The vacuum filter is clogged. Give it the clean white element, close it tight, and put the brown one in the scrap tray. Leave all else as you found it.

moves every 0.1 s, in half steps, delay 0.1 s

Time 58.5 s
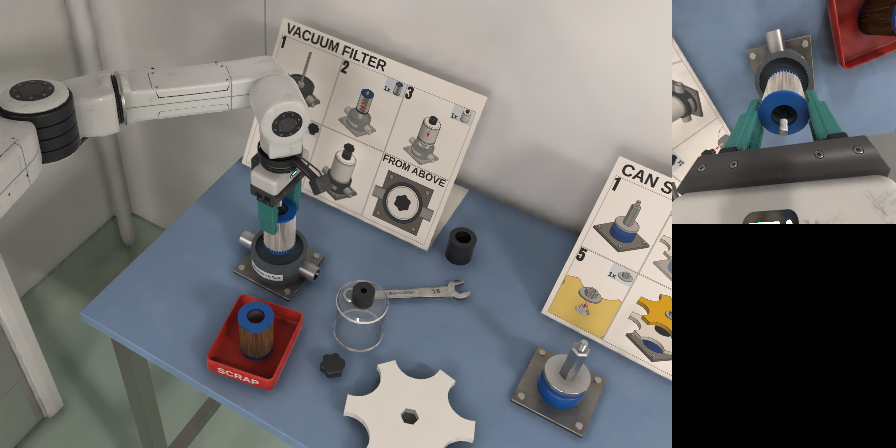C547 R490734469500600500447500415054e410669448

R500518500
R500516500
hold
hold
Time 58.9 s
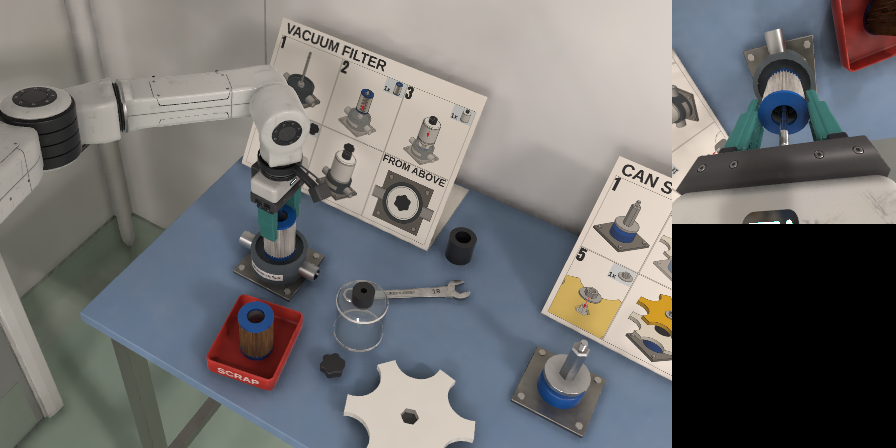C547 R490738469500600500447500415054e410671448

hold
R500500500500500500514
hold
hold
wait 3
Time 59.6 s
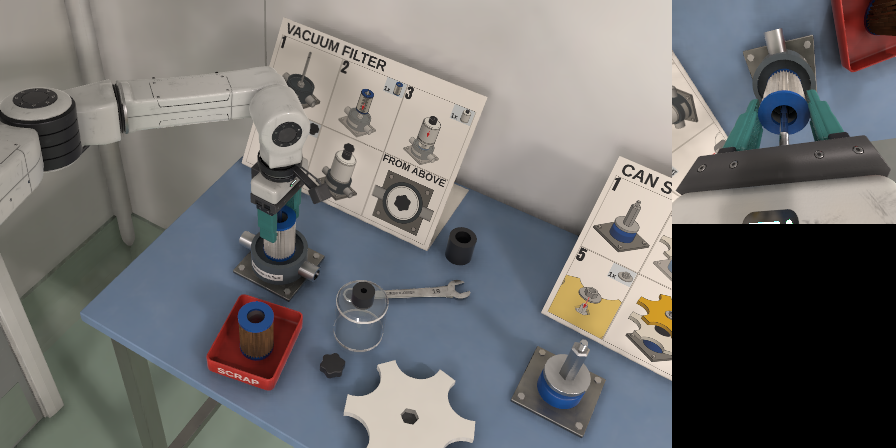C547 R490738469500600500447500415060e410671448

hold
hold
R498492499
R498480499
R500454500
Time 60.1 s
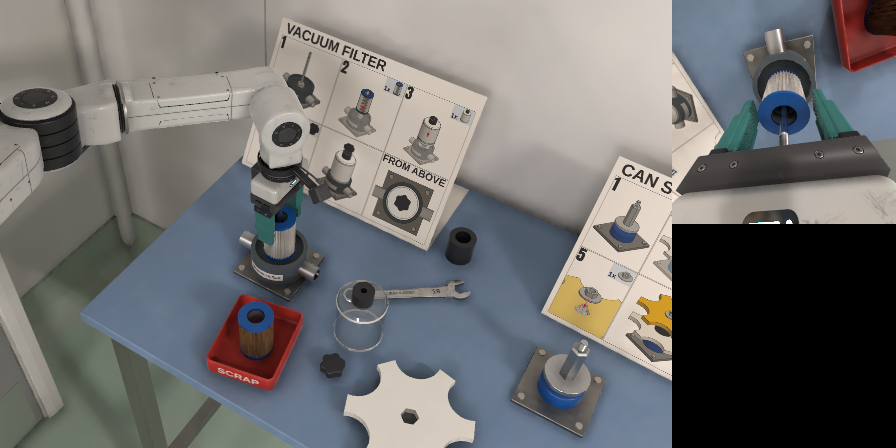C547 R490738469500600500447500415068e410671448

R501426498e497458507
R505408493500498500489e503446508
R513406486
R533424468
